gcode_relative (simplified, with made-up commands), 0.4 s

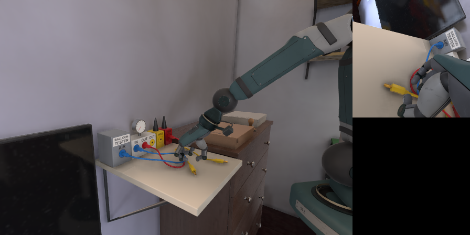R 431 -207 32, -13 -17 -98, 97 -23 -9, 14, tips 17 27 107, 17 67 107, 7 44 74. Base. Camera 586 353 298, -17 -97 -19, -98 17 0

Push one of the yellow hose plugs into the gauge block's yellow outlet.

G91 G1 X0.8 Y1.1 Z-25.4 A-0.4 B-0.6 C-0.1 S13.3
